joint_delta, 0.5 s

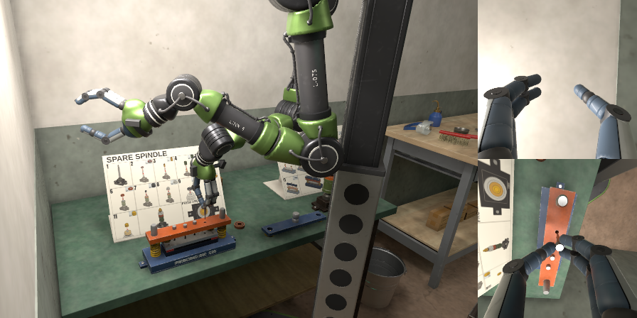R joints -60 2 91 -37 -92 -92, 326 92 958, -5 3 -100, -87 48 6, 4, tips 0 -11 145, 12 12 146, -12 9 146. L joints 17 -20 139 0 -66 0, 512 355 1284, 96 29 4, 4 1 -100, 50, tips 0 35 145, 12 -33 146, -12 -33 147. Torso joints 837. Base. Camera -31 983 1489, 25 -90 -37, -96 -28 4

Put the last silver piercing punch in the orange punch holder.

R502501479500516511497t500501499i500498499m500498499 L500500500500500500501t500500500i500500500m500499500 B500500500
